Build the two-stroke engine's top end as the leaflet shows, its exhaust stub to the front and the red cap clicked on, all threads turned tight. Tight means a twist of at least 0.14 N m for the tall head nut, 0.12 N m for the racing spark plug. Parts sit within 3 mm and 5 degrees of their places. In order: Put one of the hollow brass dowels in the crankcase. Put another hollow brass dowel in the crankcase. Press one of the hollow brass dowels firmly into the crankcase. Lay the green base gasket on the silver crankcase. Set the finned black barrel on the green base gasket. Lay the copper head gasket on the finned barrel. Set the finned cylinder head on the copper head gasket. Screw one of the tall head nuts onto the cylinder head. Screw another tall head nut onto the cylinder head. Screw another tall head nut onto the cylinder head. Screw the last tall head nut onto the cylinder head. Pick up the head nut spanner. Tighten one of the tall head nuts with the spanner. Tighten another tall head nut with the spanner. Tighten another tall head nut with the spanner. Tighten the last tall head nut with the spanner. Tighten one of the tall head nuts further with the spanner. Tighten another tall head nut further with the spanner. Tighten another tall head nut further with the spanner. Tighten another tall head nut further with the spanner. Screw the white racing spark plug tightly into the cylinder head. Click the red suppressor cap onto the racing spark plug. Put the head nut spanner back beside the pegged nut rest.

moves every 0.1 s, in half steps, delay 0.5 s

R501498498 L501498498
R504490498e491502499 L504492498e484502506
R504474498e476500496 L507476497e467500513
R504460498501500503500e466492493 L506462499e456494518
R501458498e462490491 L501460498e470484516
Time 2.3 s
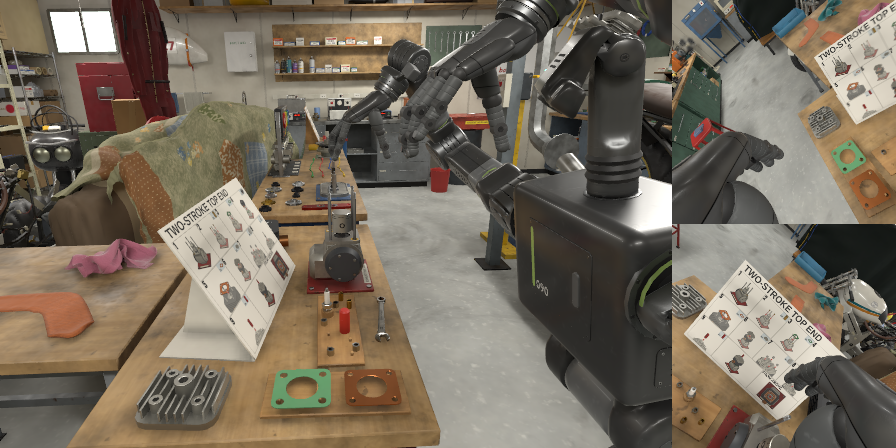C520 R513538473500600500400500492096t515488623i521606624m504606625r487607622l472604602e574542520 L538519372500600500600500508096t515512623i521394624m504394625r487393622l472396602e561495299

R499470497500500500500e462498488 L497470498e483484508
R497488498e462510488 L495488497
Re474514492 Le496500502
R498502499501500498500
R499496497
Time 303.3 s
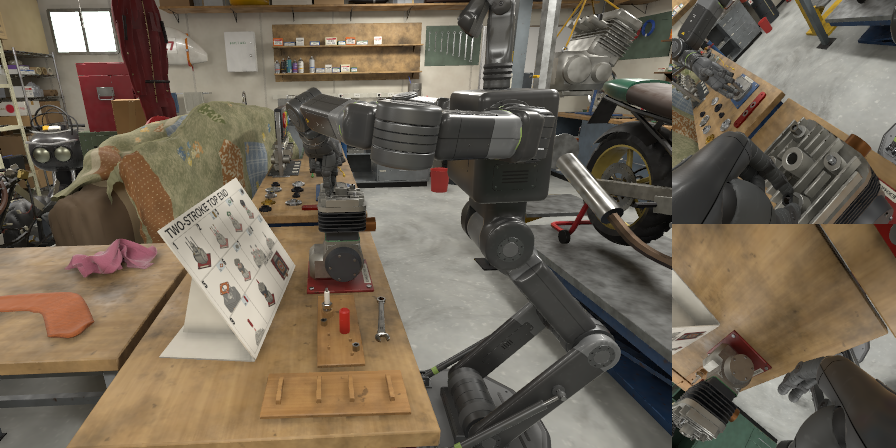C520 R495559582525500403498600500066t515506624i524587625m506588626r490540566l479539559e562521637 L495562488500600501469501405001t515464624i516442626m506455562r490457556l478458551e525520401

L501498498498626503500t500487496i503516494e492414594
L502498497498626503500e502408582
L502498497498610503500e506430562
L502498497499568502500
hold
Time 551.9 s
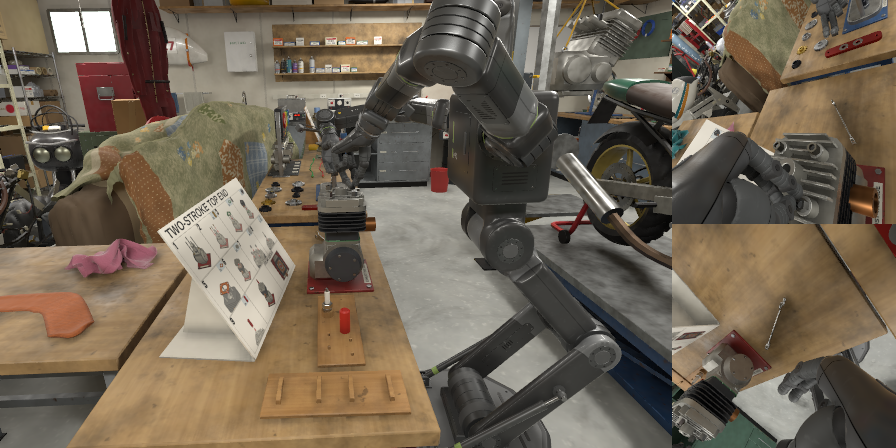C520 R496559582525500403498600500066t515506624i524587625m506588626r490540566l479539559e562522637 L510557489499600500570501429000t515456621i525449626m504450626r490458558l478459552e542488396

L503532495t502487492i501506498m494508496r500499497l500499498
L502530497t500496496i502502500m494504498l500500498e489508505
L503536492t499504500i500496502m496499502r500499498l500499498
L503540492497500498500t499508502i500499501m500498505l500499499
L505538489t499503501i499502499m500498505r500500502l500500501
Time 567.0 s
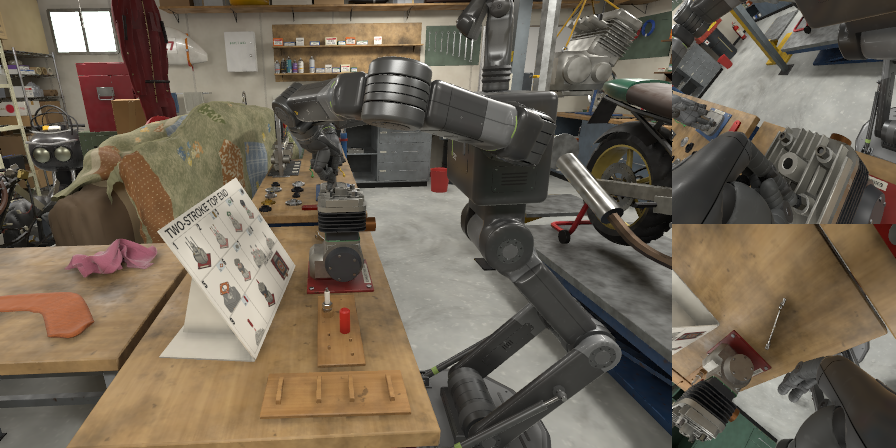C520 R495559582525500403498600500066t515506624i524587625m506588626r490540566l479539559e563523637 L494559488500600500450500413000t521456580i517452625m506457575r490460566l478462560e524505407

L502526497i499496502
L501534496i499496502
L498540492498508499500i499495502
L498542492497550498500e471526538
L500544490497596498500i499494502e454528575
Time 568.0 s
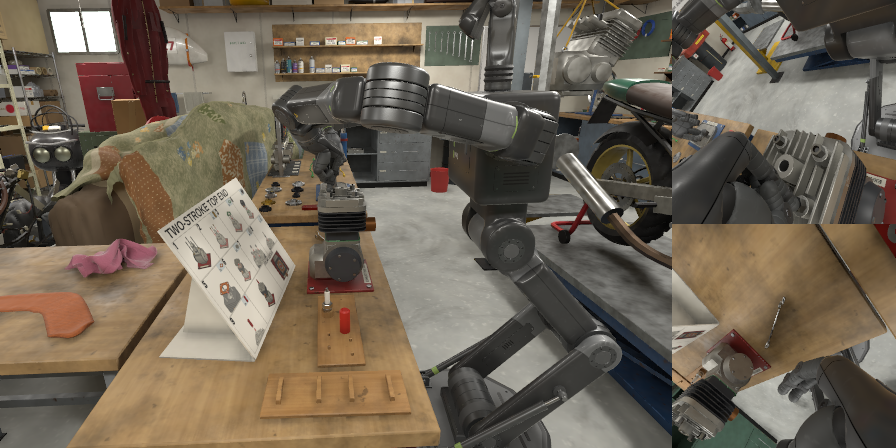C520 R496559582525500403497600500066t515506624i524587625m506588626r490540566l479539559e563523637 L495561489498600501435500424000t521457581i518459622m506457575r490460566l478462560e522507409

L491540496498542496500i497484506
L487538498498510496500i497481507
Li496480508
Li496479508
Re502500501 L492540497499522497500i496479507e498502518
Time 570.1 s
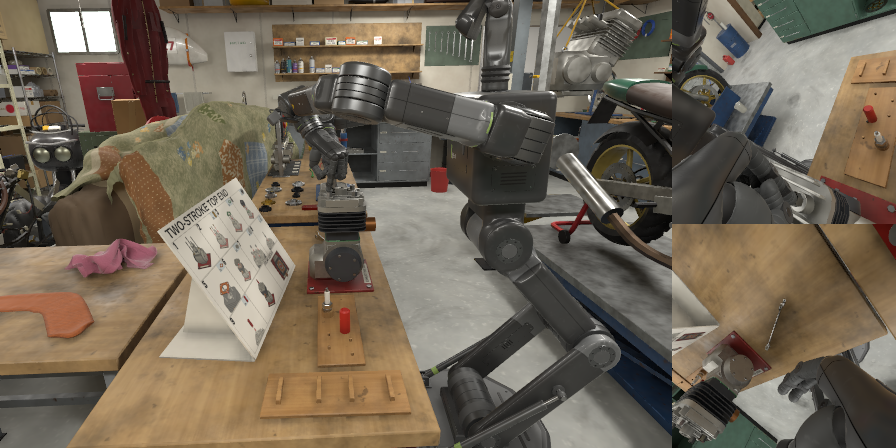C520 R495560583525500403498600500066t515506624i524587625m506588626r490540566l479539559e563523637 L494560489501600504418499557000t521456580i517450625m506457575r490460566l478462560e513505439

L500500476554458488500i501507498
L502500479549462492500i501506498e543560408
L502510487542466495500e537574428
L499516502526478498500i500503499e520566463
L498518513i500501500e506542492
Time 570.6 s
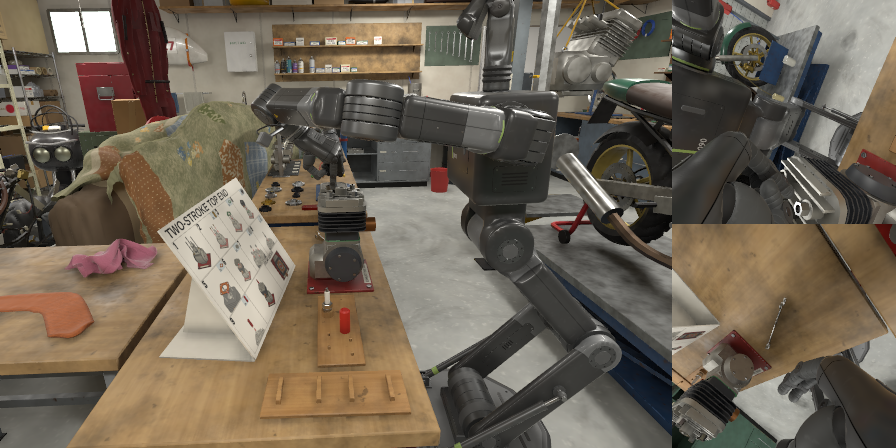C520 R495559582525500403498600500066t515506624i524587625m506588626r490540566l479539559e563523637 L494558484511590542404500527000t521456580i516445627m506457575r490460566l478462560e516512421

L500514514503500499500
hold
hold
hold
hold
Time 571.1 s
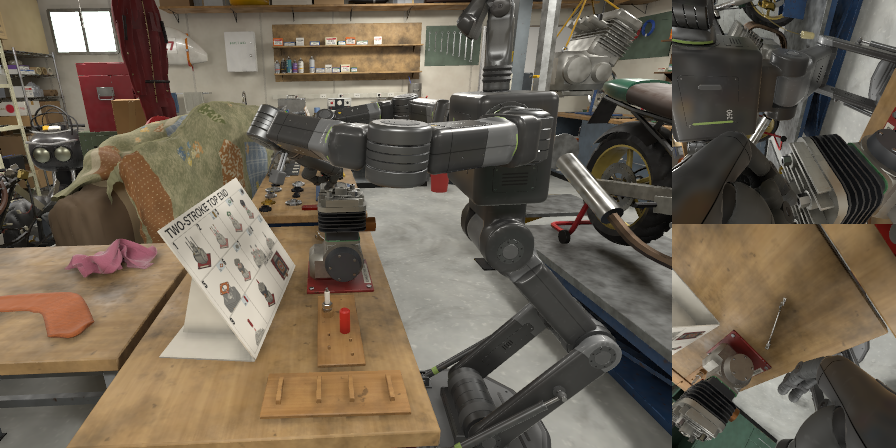C520 R496559582525500403498600500066t515506624i524587625m506588626r490540566l479539559e563523637 L493559483500571570400500500000t521456580i517452624m506457575r490460566l478462560e524526402

hold
L501506506
L499512512
L500516514
L500516514i500498501
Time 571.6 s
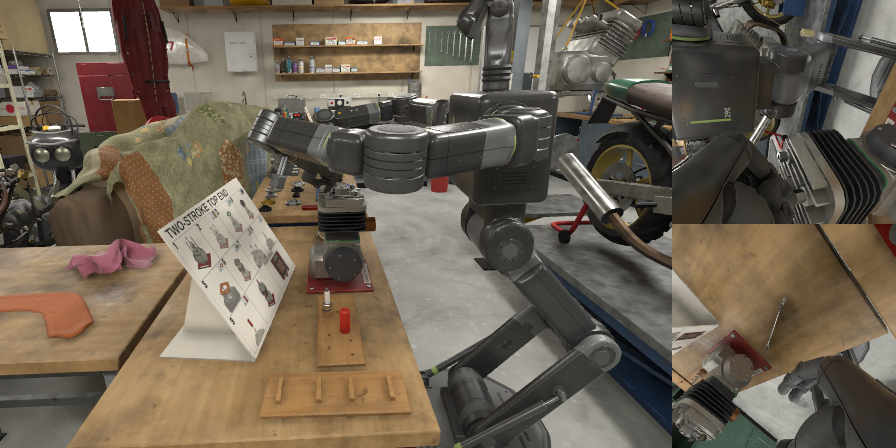C520 R495559582525500403498600500066t515506624i524587625m506588626r490540566l479539559e563523637 L493560484501571571400500501000t521456580i517452624m506457575r490460566l478462560e524528403

L502510511i499496502
hold
Li499494502
hold
hold
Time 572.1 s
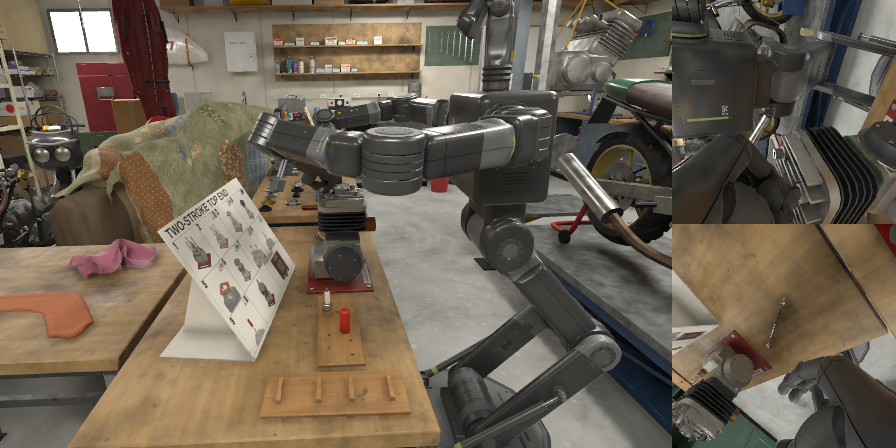C520 R495559582525500403498600500066t515506624i524587625m506588626r490540566l479539559e563523637 L493562486501571571400500501000t521456580i518456623m506457575r490460566l478462560e523529404

L501484498499498502500i499492503
L499468494494496501500
L502450497479482498500i498492503
L507448497463466497500i499494502e502440497
L510460500456452494500i499500500e508436491
L511478502458444491500i500503499e511446491
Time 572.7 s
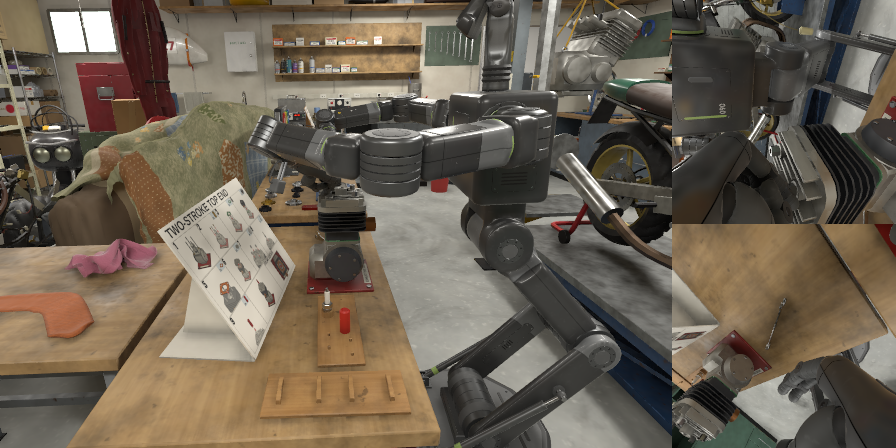C520 R495559582525500403498600500066t515506624i524587625m506588626r490540566l479539559e563523637 L492563487501571571400500501000t521456580i518458622m506457575r490460566l478462560e522530405

L511490505463440487500e510456492
Re498496499 L508496506464436485500i500501500e509458497
L508502506466436482500e507464500
L505498506469436479500e503466507
L505504506472436474500e503470507
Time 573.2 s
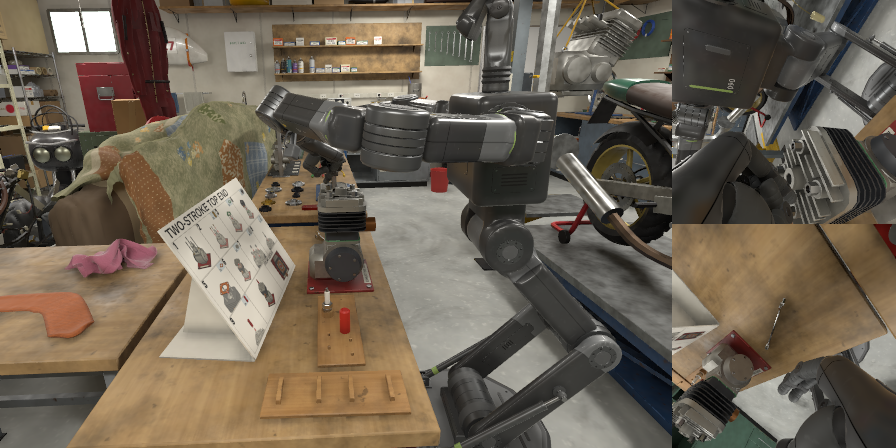C520 R496560582525500403498600500066t515506624i524587625m506588626r490540566l479539559e563523637 L493554486488585551403500477000t521456580i517450625m506457575r490460566l478462560e523520404

L505502506476438471500e500472510
L504502505480442472500e502474508
L503500502485452475500
L503500499490470486500
L504500498496486495500
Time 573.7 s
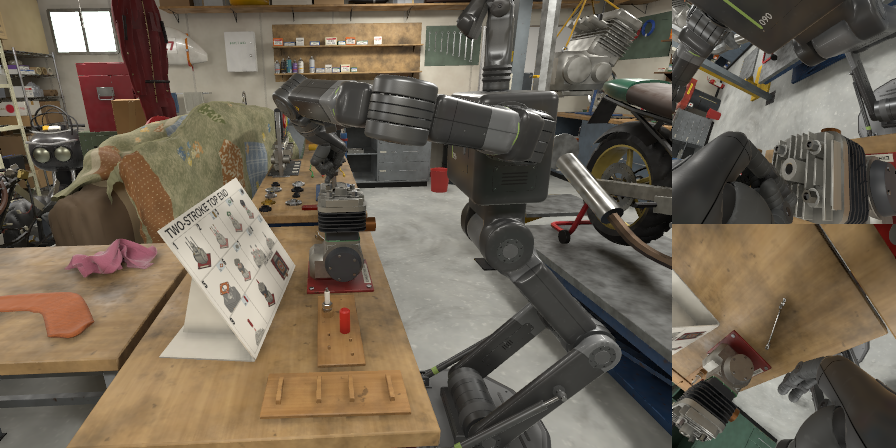C520 R495560582525500403498600500066t515506624i524587625m506588626r490540566l479539559e563523637 L494555487485597516426500432000t521456580i517453624m506457575r490460566l478462560e525511403

hold
hold
hold
L501498498
Lt500500502i500496501
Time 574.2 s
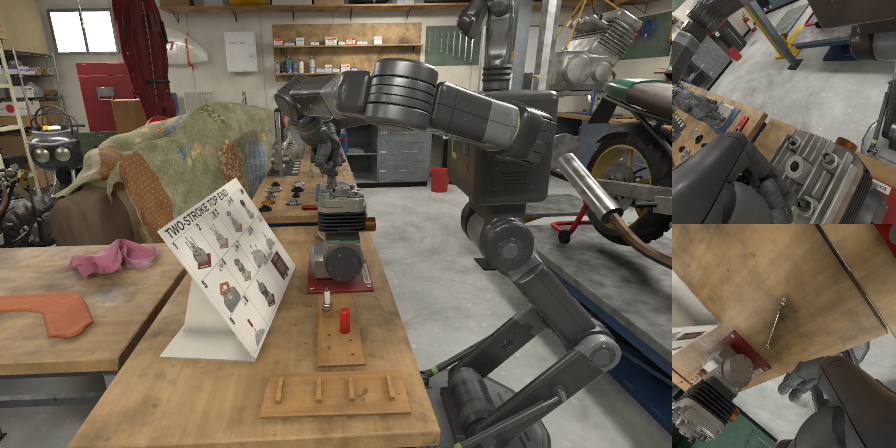C520 R495560582525500403498600500066t515506624i524587625m506588626r490540566l479539559e563522637 L495556488500600500457500410000t521456580i517453624m506457575r490460566l478462560e526506405

Lt499502517i498482504m500499511
Lt497519538i500467505m499489532
Lt495542540i502451500m499460546l501500500
Lt496551523i505461497m501441536
Lt498533506i506478496m502451516
Lt499517498i505490497m501476502
Lt499507498m500492499l501499500
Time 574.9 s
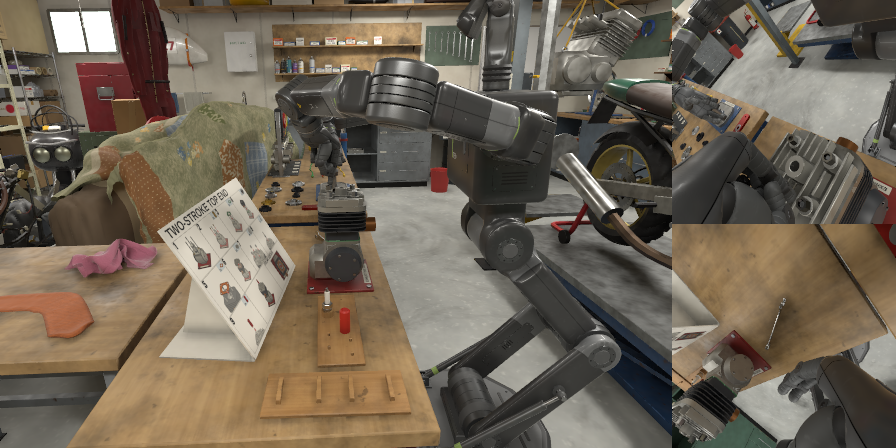C520 R495559582525500403498600500066t515506624i524587625m506588626r490540566l479539559e563522637 L495556488500600500457500409000t520456592i516443627m506457582r490460566l478462560e526506405

hold
Lt500501500i500498500m500500499
Lt500490501i500503500m500505500
Lt500490501
Li500505500m500506500
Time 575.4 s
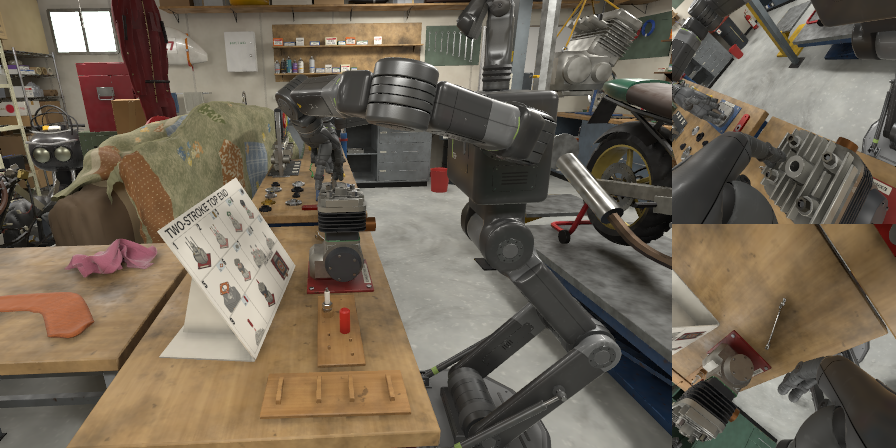C520 R495559582525500403498600500066t515506624i524587625m506588626r490540566l479539559e563522637 L495556488500600500457500410096t515509624i523399626m506396626r490460566l478462560e526506405

Lt500495500i500505500m500505500
Lt500494500i500505500m500505500
Lt500494500i500505500m500505500
Lt500494500i500504500m500505500
Lt500494500i500505500m500505500
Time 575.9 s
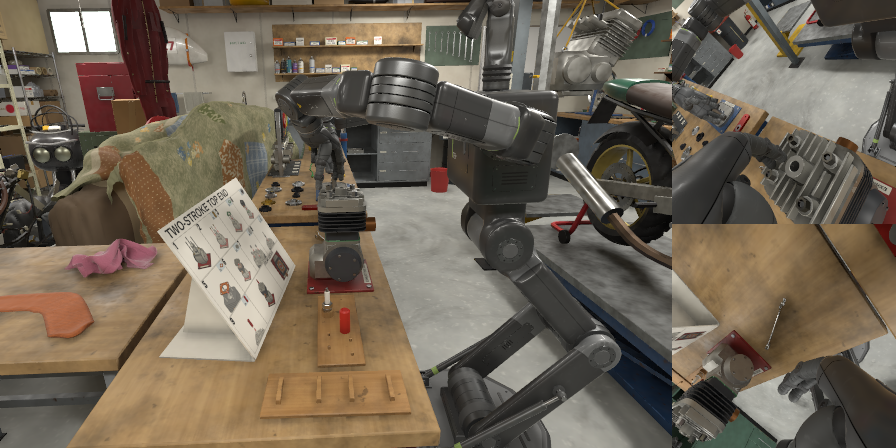C520 R495559582525500403498600500066t515506624i524587625m506588626r490540566l479539559e563522637 L495556488500600500457500410087t515502624i523401625m506399625r490460566l479461560e526506405

Lt500495500i500504500m500505500
Lt500495500i500504500m500505500
Lt500495500i500505500m500505500
Lt500496500i500505500m500505500
Lt500496500i500505500m500505500
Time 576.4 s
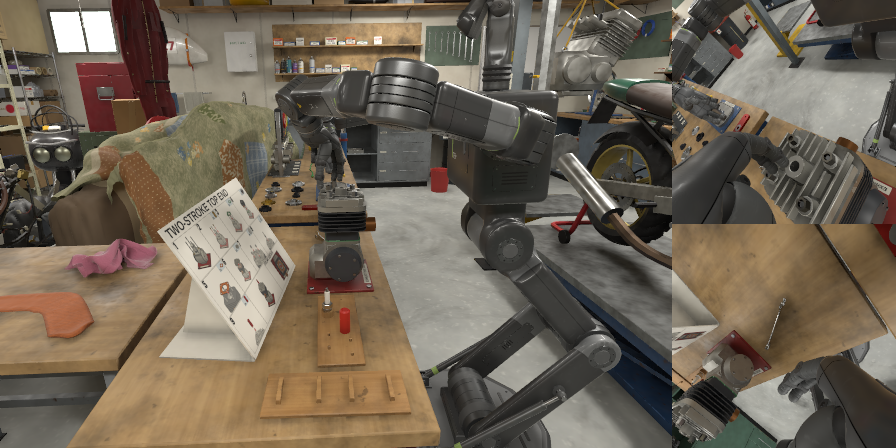C520 R495559582525500403498600500066t515506624i524587625m506588626r490540566l479539559e563522637 L495556488500600500457500410071t515494624i523409625m506407625r490460566l479461560e526506405

Lt500497500i500505500m500505500
Lt500497500i500505500m500505500
Lt500497500i500505500m500505500
Lt500497500i500505500m500505500
Lt500497500i500505500m500505500
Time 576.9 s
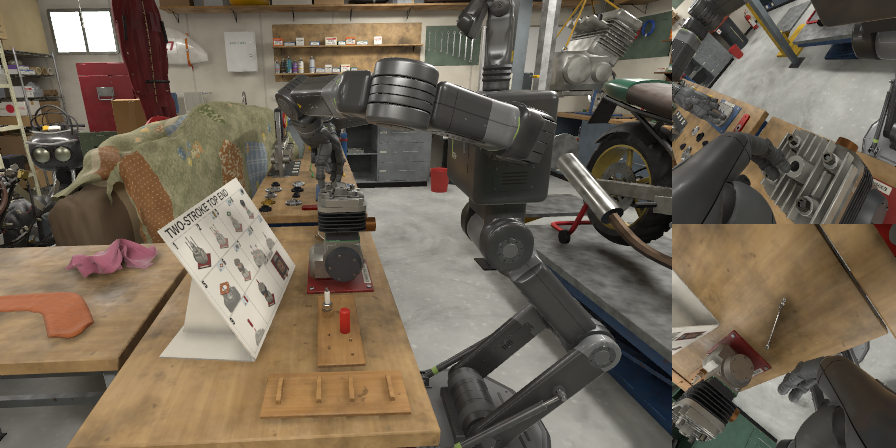C520 R495559582525500403498600500066t515506624i524587625m506588626r490540566l479539559e563522637 L495556488500600500457500410056t515487624i523416625m506415625r490460566l479461560e526506405

Lt500497500i500505500m501505500
Lt500496500i500505500m501505500
Li500505500m500505500
Lt500496500i500505500m500505500
Lt500496500i500505500m500505500
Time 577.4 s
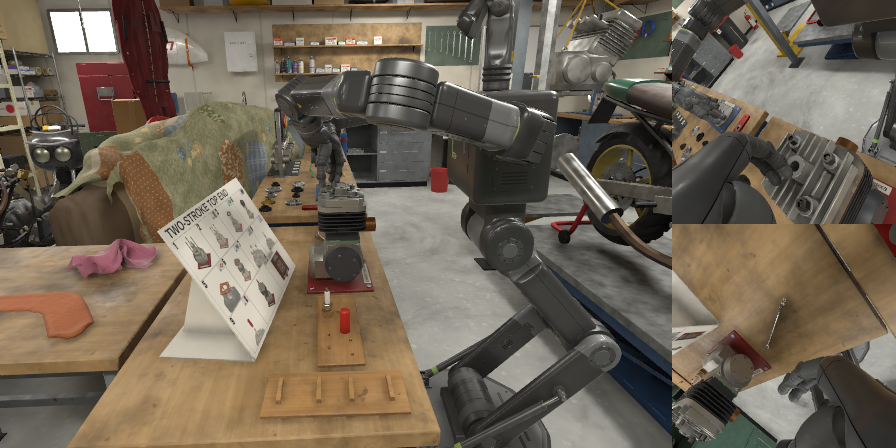C520 R495559582525500403498600500066t515506624i524587625m506588626r490540566l479539559e563522637 L495556488500600500457500410044t515482624i523424626m506423625r490460566l479461560e526506405

Lt500496500i500505500m500505500
Lt500496500i500505500m500505500
Lt500496500i500505500m500505500
Lt500496500i500506500m500505500
Lt500496500i500506500m500505500
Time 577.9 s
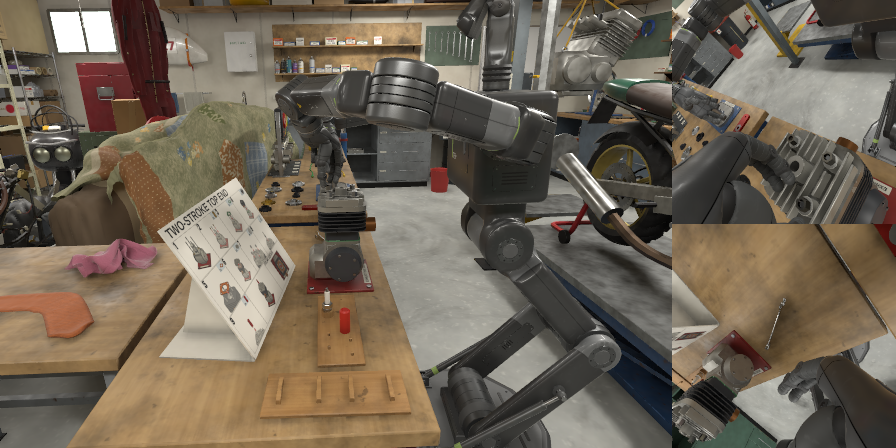C520 R495559582525500403498600500066t515506624i524587625m506588626r490540566l479539559e563522637 L495556488500600500457500410030t515477624i523432626m506431625r490460566l479461560e526506405

Lt500496500i500506500m500505500
Lt500495500i500506500m500505500
Lt500495500i500506500m500505500
Lt500495500m500505500
Lt500495500i500503499m500505500
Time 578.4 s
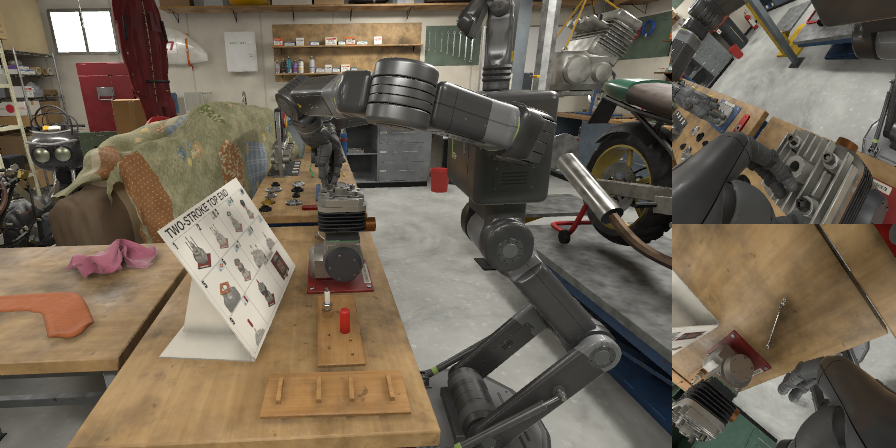C520 R495559582525500403498600500066t515506624i524587625m506588626r490540566l479539559e563522637 L495556488500600500457500410016t515471624i523441626m506439625r490460566l479461560e526506405

Lt500495500
Lt500495500
Lt500495500
Lt501485494i498507497m499507496r500499499l500500499
Lt504466482i495517492m498516490r500500497l500500497
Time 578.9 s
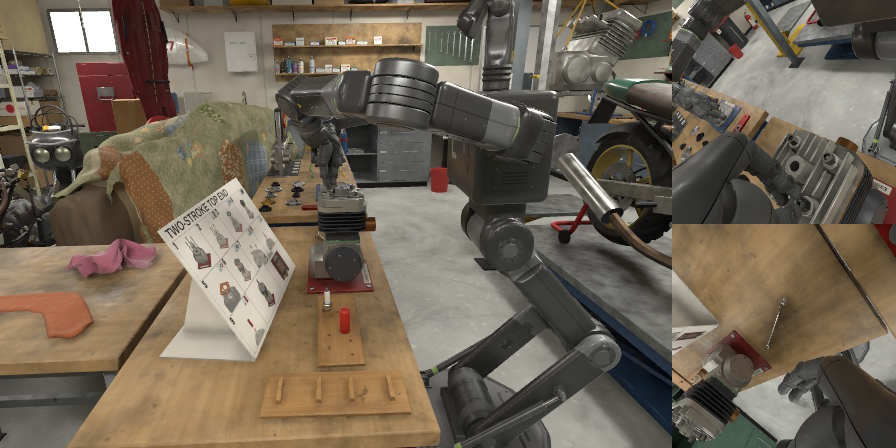C520 R495559582525500403498600500066t515506624i524587625m506588626r490540566l479539559e563522637 L495556488500600500457500410001t515464624i523449626m506447625r490460566l479461560e526506405

Lt503475488i496513495m499512493l501500497
L502500497t502485494i497508497m499507496r500500497l501499497
L501514498t501496498i499504498m501502499r500500497l501499498
L501528498t501502500i502502499m502498501r500500497l500500498
L501536498t500501499i501501499r500500497l500500498
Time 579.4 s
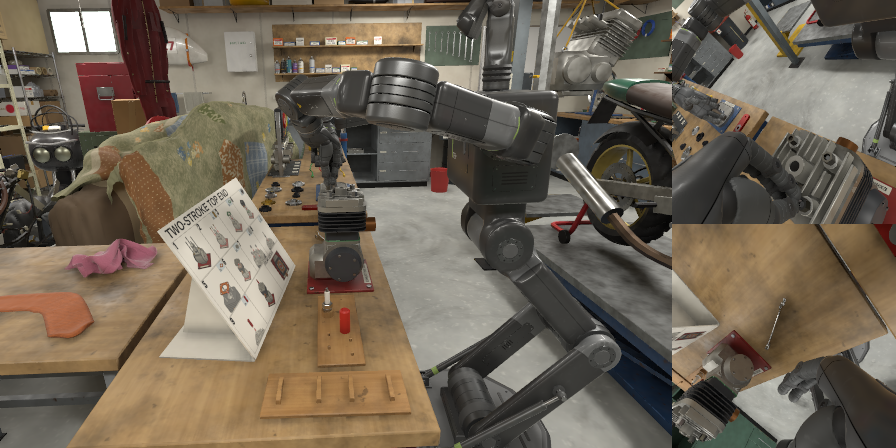C520 R495559582525500403498600500066t515506624i524587625m506588626r490540566l479539559e563522637 L495556488500600500457500410000t515457624i524450625m506451625r490460565l479461559e526506405

L502534497i500501500r500499498l500500498
L502532497
L502538497498512499500t501487495i498507497m500504498r500499501l500500501e490512510
L501540496497554498500t504466481i495516491m499513491e469522542
L501542496497600498500t509452464i492525484m498521484r500499499l500499500e446530579
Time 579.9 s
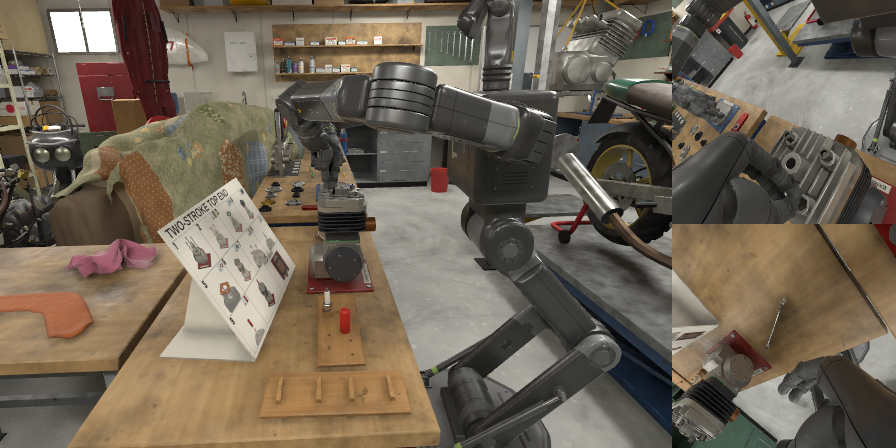C520 R495559582525500403498600500066t515506624i524587625m506588626r490540566l479539559e563522637 L495559488500600500457500410000t515458623i524450625m505451625r490460560l479460555e525507405

L498542499497630498500t510452463i491527484m497523484r500499498l501499498e442536603
L499542502497638498500t510452463i491529483m497523484r500499497e446528614
L501540503497640498500i493521487l500499498e455522615
L501540503498626496500r500499498e469522595
L501540503498584496500t510453462i494519486m498521485l500500499e480520564
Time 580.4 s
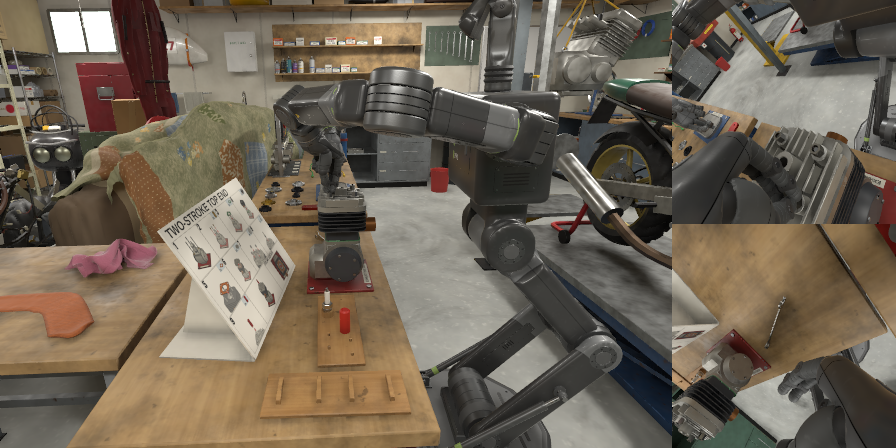C520 R496559582525500403498600500066t515506624i524587625m506588626r490540566l479539559e562523637 L495561488499600500441499419000t515456622i523451625m506454622r490459560l478460555e524509407

L502540504498538496500i492521486m497523485
R498498496 L498500496500492500500
hold
Lt505470484i496510495m499511494
Lt501494499i500496501m500498502r500500502l500500501
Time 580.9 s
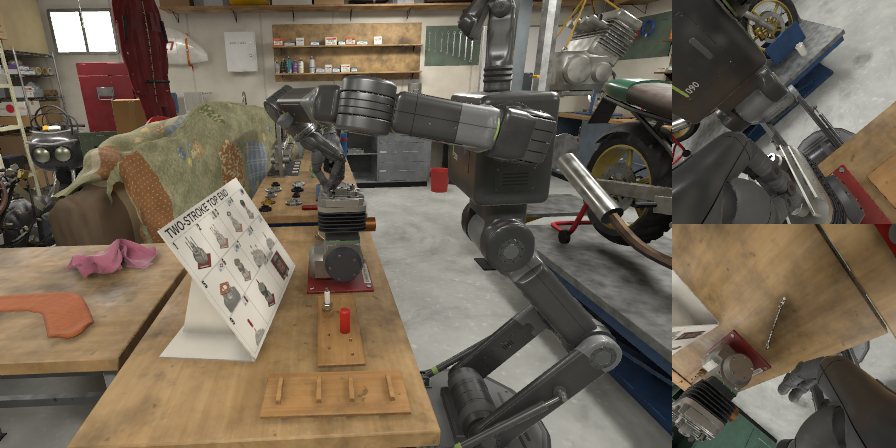C520 R496560582525500403498600500066t515506624i524587625m506588626r490540566l479539559e562523637 L494561487498600501401498511000t515455622i522457623m506455621r490458557l478458552e513511430

Lr500501503l501501503
Lt502488496i499502499m500502500r500501504l501501504
L506496499500498500500t509454465i492523486m498520486r500501501l501501501
L508484498499492497500t510452460i492525483m498522483r499499499l500500499
L517476500499472497500t509455466i493520487m498520486r499500498
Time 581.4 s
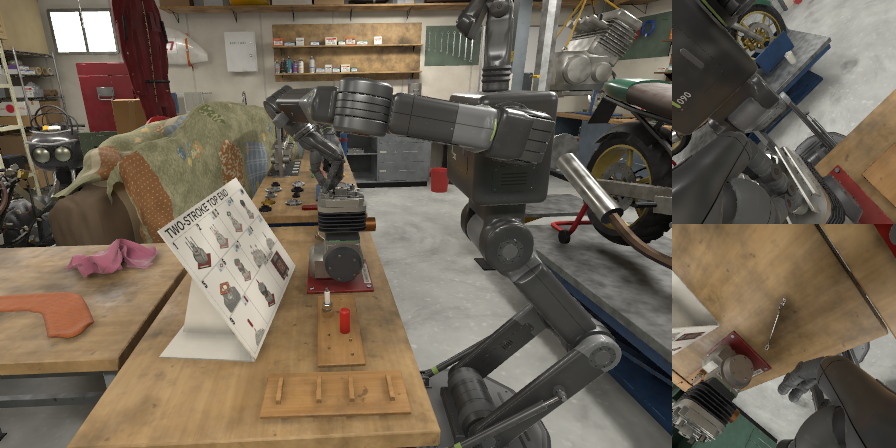C520 R495560582525500403498600500066t515506624i524587625m506588626r490540566l479539559e563523637 L493561487499600501401498512000t514455623i523456624m505455622r490457556l478458551e513511431

L530478499499442497500t505473484i497507495m499508494r500500502l500500501e517488451
L540488498500416500500t502501498i501491501m501492501r500499504l501502503e528488420
L546494497500404500500t500514502i503484503m501486503r500500505l501501506e538488405
L546494500500402500500i502488502e547484404
L548496501501402498500t499513503i500493501m500491502e552486407
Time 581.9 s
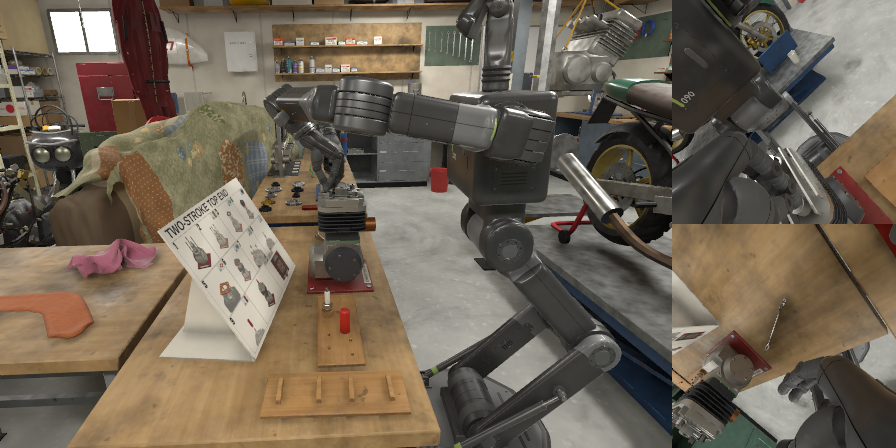C520 R495560582525500403498600500066t515506624i524587625m506588626r490540566l479539559e563523637 L494559487499600500400499508000t514454623i522456623m505453623r490458559l479459553e513511431

L545494502503408499500r500501501l500500501e557482413
L540494501503418499500r500501501e555482426
L532496500503438499500e547480445
L517496500503466499500r500501501e526488472
Le510496490
